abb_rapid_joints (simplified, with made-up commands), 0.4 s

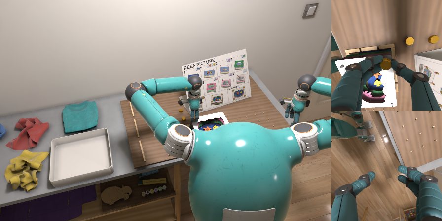R joints 83 105 -63 138 107 -83 62, 295 -316 186, -1 1 -100, 99 -13 -1, 49, tips 0 -34 145, 12 32 146, -12 32 146. L joints 91 60 -77 114 -88 82 78, 411 148 102, -3 -1 -100, 100 8 -3, 16, tips 0 17 145, 12 -16 146, -12 -17 147. Torso joints 469. Base. Camera -611 252 1174, 71 3 -71, 1 -100 -4
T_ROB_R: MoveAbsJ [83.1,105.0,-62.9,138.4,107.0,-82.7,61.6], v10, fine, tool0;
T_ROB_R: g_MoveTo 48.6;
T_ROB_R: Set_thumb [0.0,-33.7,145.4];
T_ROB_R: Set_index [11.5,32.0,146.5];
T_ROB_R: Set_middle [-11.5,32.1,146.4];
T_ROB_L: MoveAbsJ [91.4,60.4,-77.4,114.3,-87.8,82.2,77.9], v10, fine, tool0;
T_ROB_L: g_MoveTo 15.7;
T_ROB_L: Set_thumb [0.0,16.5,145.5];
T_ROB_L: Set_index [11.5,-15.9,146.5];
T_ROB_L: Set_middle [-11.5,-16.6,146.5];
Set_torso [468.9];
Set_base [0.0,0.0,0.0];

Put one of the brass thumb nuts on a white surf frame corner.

T_ROB_R: MoveAbsJ [82.8,104.6,-63.2,138.3,106.6,-82.6,61.6], v10, fine, tool0;
T_ROB_R: g_MoveTo 48.8;
T_ROB_R: Set_thumb [0.0,-33.6,145.4];
T_ROB_R: Set_index [11.5,31.4,146.5];
T_ROB_R: Set_middle [-11.5,31.9,146.5];
T_ROB_L: MoveAbsJ [91.1,59.0,-77.5,114.3,-89.0,83.6,25.7], v20, fine, tool0;
T_ROB_L: g_MoveTo 0.9;
T_ROB_L: Set_thumb [0.0,3.8,140.2];
T_ROB_L: Set_index [11.5,-6.2,143.2];
T_ROB_L: Set_middle [-11.5,-6.4,143.1];
Set_torso [470.5];
Set_base [0.0,-0.1,0.0];
